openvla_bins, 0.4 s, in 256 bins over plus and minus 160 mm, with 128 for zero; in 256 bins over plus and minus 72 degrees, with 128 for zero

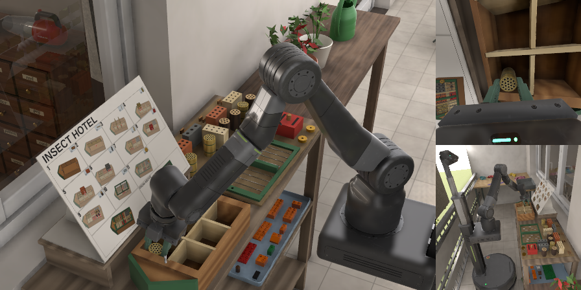R -152 255 1507, -21 73 65, 87 45 -23, 36. Base. Camera 1995, 0 -82 -58

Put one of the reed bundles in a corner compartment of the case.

128 128 128 128 128 128 119 128 128 128
